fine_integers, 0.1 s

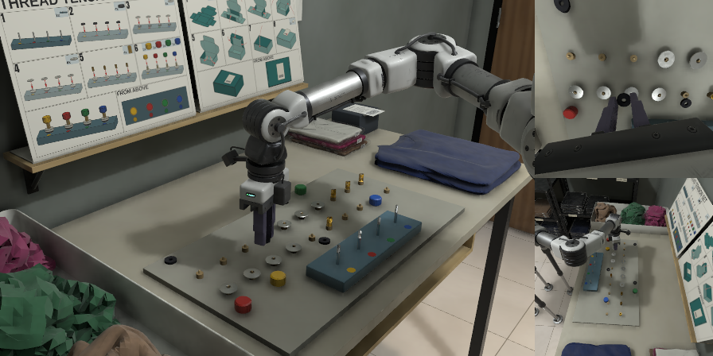R 656 214 82, 2 1 -100, 41 -91 0, 23. Base. Camera -42 793 597, 70 -59 -40, -64 -77 0
65568,21388,8166,-30689,-6594,-272,2278,0,0,0

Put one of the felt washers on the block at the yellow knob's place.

61281,18258,9366,-30563,-6986,-147,1914,-1,4,0
